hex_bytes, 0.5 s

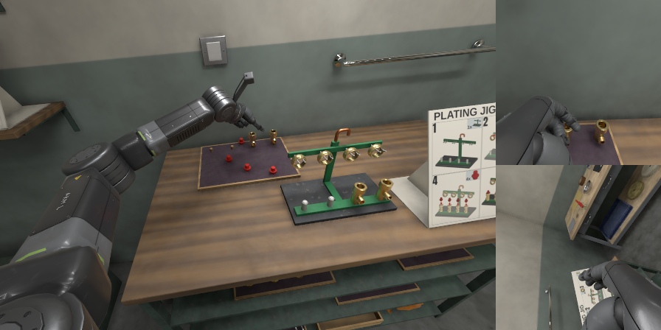R 412 -22 74, 16 -10 98, 90 43 -10, 96, tips 15 -12 123, 21 106 124, 4 106 125, -13 107 122, -28 104 102. L 14 338 665, 64 74 21, 31 -1 -95, 30, tips 15 -15 124, 15 -78 125, 6 -43 74, -10 -40 66, -22 -39 60. Base. Head 33 32. Camera 1317, -4 61 79, 100 6 0

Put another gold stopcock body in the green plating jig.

7FD7FF80980080080000080080080080080080080080080080080080080080080061D47C9C17F0805828AE7800800800800800800800800800800800800800800800800800800800800
